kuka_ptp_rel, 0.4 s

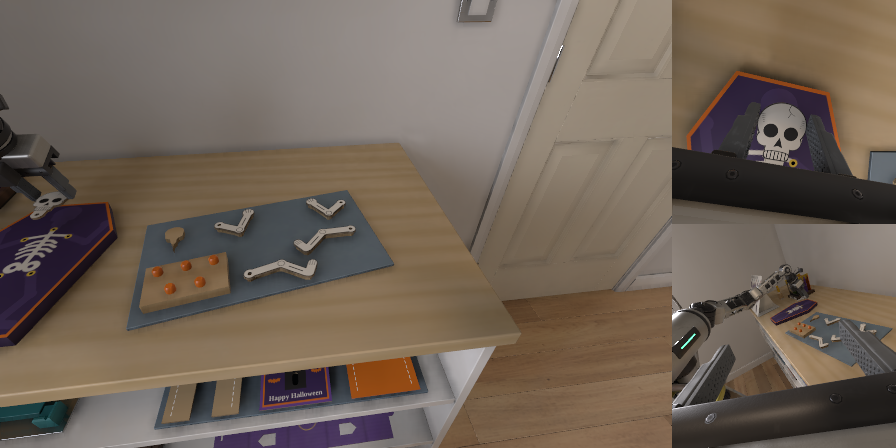R joints 35 48 8 102 -45 88 -35, 385 -233 313, 3 100 -7, 99 -4 -11, 110. L joints 53 66 -27 58 -118 83 0, 495 629 77, 35 14 -93, 34 -94 -1, 49. Torso joints 378. Camera 124 18 402, 76 17 -63, 21 -98 0

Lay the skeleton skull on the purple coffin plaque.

L: PTP_REL {A1 0.03, A2 -0.45, A3 -0.11, A4 -1.06, A5 -0.06, A6 -0.63, A7 -0.64}
L: GRIP(39.4)
